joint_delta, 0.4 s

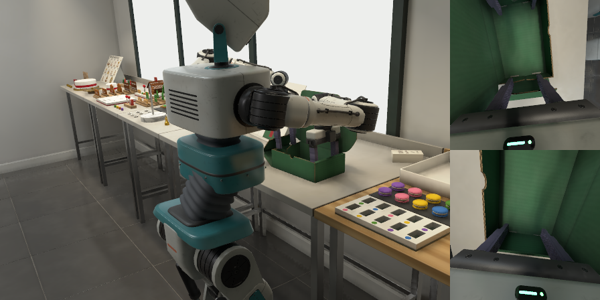R joints 77 10 -87 79 76 -92 -22, 474 -21 17, 0 -8 -100, 100 2 0, 90. L joints 106 43 -115 99 103 -69 -38, 472 192 81, 1 -11 -99, -100 -2 0, 65. Torso joints 352. Base. Camera -600 -1045 582, 51 81 -30, 83 -55 -6

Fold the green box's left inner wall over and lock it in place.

R505478500481500489504499 L493498495498494505499499 T498 B500500500
